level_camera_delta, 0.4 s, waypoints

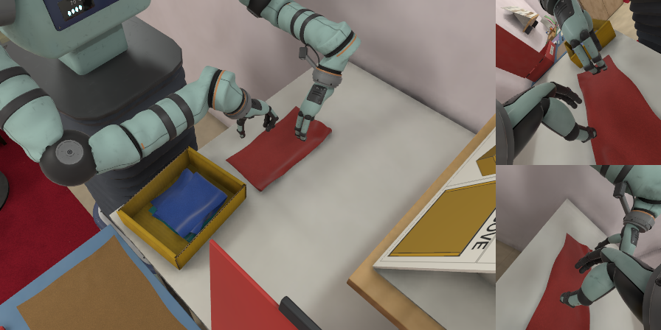R 8 706 608, -3 100 -2, 89 4 45, 50, tips 12 8 104, 18 71 105, 4 70 105. L 132 711 621, 1 100 3, 47 -3 88, 50, tips 12 -8 104, 18 -70 105, 3 -70 105. Base. Camera 780, -1 81 58, 100 1 0

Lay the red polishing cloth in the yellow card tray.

R534543534503472497501t500500500i500500500m500500500 L465539467497534502499t500500500i500500500m500500500 B500500500
